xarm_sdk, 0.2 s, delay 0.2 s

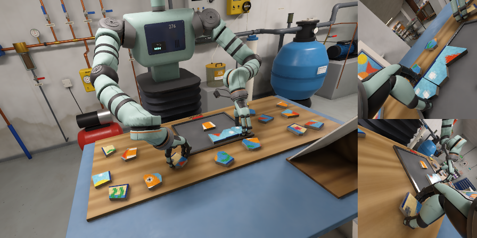R 542 -131 28, 0 0 -100, -40 92 0, 42, tips 13 9 104, 18 63 105, 3 64 106. L 492 145 33, 8 -3 -100, -98 18 -8, 49, tips 13 -5 105, 18 -68 106, 3 -65 105. Base. Camera 999 -242 434, -85 24 -48, 33 94 -10
right.set_servo_cartesian([542.2, -130.5, 28.3, -179.9, 0.1, -156.4])
right.set_gripper_position(441)
right.move_thumb(13.0, 8.8, 104.4)
right.move_index(18.0, 62.7, 105.1)
right.move_middle(3.5, 63.6, 105.6)
left.set_servo_cartesian([492.1, 144.8, 33.2, -175.1, -0.9, -100.4])
left.set_gripper_position(521)
left.move_thumb(13.2, -4.8, 104.9)
left.move_index(17.7, -68.2, 105.6)
left.move_middle(3.4, -65.4, 105.3)
base.move(0.0, 0.0, 0.0)

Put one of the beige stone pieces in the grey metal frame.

right.set_servo_cartesian([524.9, -113.9, 59.5, -179.8, 0.1, -159.3])
right.set_gripper_position(283)
right.move_thumb(13.1, 15.0, 103.8)
right.move_index(17.9, 58.9, 104.5)
right.move_middle(3.5, 61.5, 104.9)
left.set_servo_cartesian([492.4, 147.3, 49.8, -175.2, -1.0, -99.9])
left.set_gripper_position(651)
left.move_thumb(13.2, -1.3, 104.9)
left.move_index(17.7, -75.4, 105.6)
left.move_middle(3.4, -76.0, 105.4)
base.move(-0.1, -0.1, 0.0)
